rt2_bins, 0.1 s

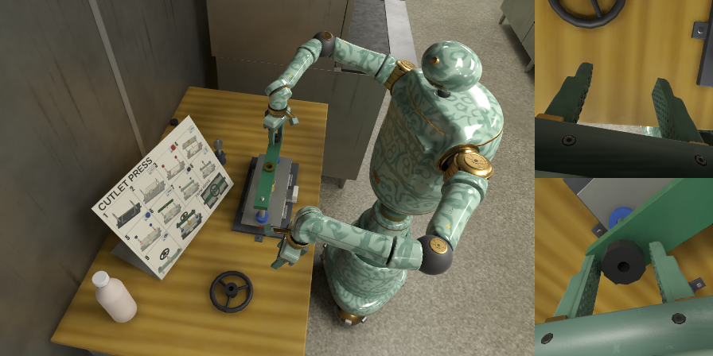R 512 -177 1128, 0 0 -100, 69 73 0, 48. L 586 319 1119, 32 -14 -94, -42 -91 -1, 58. Base. Camera 719 810 2051, -12 -64 -76, -99 15 3

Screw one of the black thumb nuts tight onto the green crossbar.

0 128 128 128 128 128 160 143 128 128 128 128 128 128 120 128 128 128
